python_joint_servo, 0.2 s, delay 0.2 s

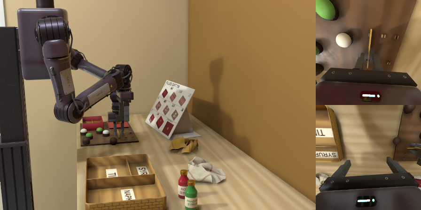R joints 5 -7 -40 103 -5 -112 46, 372 52 184, 0 0 -100, 0 100 0, 110. L joints 33 56 -65 92 -64 -28 18, 388 298 30, 0 0 -100, 100 -7 0, 24. Torso joints 851. Base. Camera 58 -1581 573, 28 94 -20, 96 -28 -1
right.servo_j([0.093, -0.124, -0.705, 1.802, -0.091, -1.953, 0.798])
right.gripper.move(0.110)
left.servo_j([0.580, 0.984, -1.132, 1.604, -1.119, -0.495, 0.309])
left.gripper.move(0.024)
torso.move(0.851)
base.move(0.000, 0.000, 0.000)

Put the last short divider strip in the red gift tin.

left.servo_j([0.577, 0.988, -1.132, 1.607, -1.114, -0.493, 0.308])
left.gripper.move(0.019)
